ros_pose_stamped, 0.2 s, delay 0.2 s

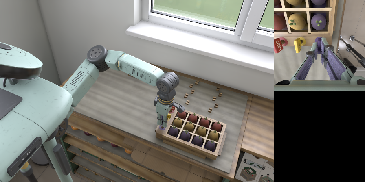R 501 -403 91, 0 1 -100, -100 1 0, 7. Base. Camera -210 -618 1014, 64 31 -70, 44 -90 0
pose: {position: {x: 0.5011, y: -0.4035, z: 0.0914}, orientation: {x: -0.705, y: 0.710, z: 0.001, w: 0.002}}
gripper: {position: 0.0069}
base: {forward: 0.0000, left: 0.0000, turn_left: 0.000}

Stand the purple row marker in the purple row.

pose: {position: {x: 0.5012, y: -0.4034, z: 0.0820}, orientation: {x: -0.705, y: 0.709, z: 0.001, w: 0.002}}
gripper: {position: 0.0001}
